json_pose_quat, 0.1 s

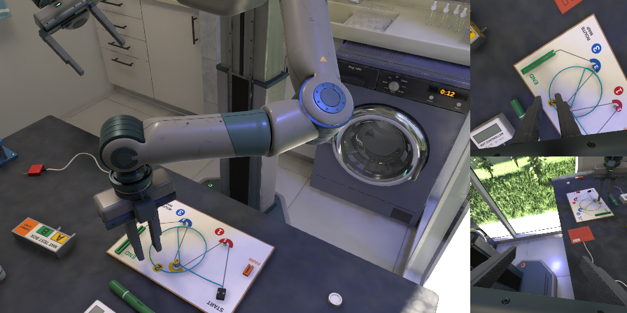R 383 -114 254, -18 73 -67, 96 -3 -28, 128. L 619 333 55, 0 0 -100, -97 24 0, 26. Base. Camera 852 759 651, -59 -51 -62, -65 76 1
{"right": {"position": [0.383, -0.114, 0.254], "rotation": [0.365, -0.692, -0.595, -0.186], "gripper": 0.128}, "left": {"position": [0.619, 0.333, 0.055], "rotation": [0.000, -0.616, 0.787, -0.001], "gripper": 0.026}, "base": [0.000, 0.000, 0.000]}

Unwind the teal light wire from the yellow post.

{"left": {"position": [0.619, 0.334, 0.051]}}
